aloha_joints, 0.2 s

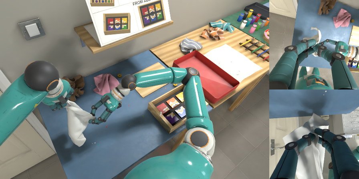R joints 111 68 -64 117 118 -40 -114, 459 46 142, -1 85 -53, -100 -1 1, 0, tips 0 -5 147, 12 9 148, -12 9 148. L joints 156 69 -69 101 -69 104 -9, 467 123 335, 37 -9 -93, 14 -98 15, 0, tips 0 5 145, 12 -3 146, -12 -5 147. Torso joints 311. Base. Camera 33 137 862, 50 -38 -78, -56 -82 3
[2.721, 1.201, -1.201, 1.758, -1.196, 1.823, -0.153, 0.00, 0.000, 0.005, 0.145, 0.012, -0.003, 0.146, -0.012, -0.005, 0.147, 1.942, 1.195, -1.115, 2.048, 2.063, -0.694, -1.991, 0.00, 0.000, -0.005, 0.147, 0.012, 0.009, 0.148, -0.012, 0.009, 0.148, 0.311, 0.000, 0.000, 0.000]

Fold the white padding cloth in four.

[2.720, 1.201, -1.201, 1.758, -1.197, 1.823, -0.154, 0.00, 0.000, -0.017, 0.131, 0.012, 0.014, 0.137, -0.012, 0.013, 0.138, 1.943, 1.194, -1.116, 2.048, 2.063, -0.694, -1.991, 0.00, 0.000, -0.002, 0.146, 0.012, 0.001, 0.147, -0.012, 0.001, 0.147, 0.311, 0.000, 0.000, 0.000]
